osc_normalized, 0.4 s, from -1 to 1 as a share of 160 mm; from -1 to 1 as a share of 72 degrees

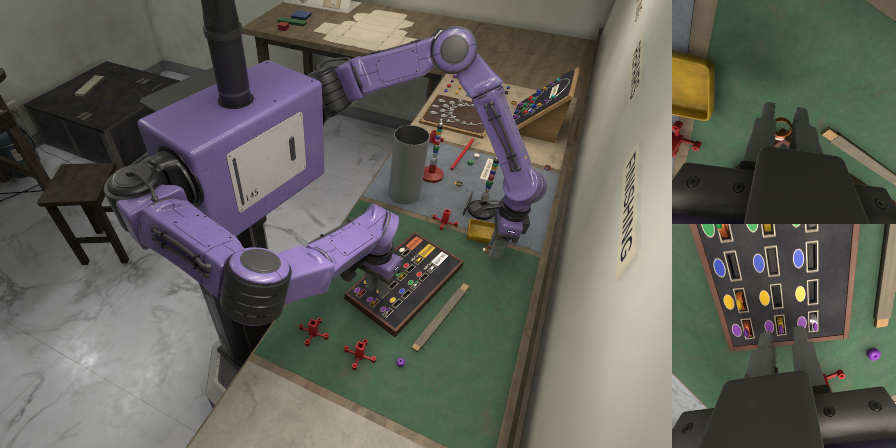R 363 79 82, 4 5 -100, 100 3 4, 20. L 515 380 73, -5 -7 -100, 49 -87 4, 20. Base. Camera 709 -465 930, -47 54 -70, 76 65 -1

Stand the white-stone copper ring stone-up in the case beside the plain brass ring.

[0.156, 0.108, 0.207, 0.171, -0.257, 0.367, 0.57, -0.214, -0.635, 0.114, -0.166, 0.181, 0.156, 1.00, 0.000, 0.000, 0.000]
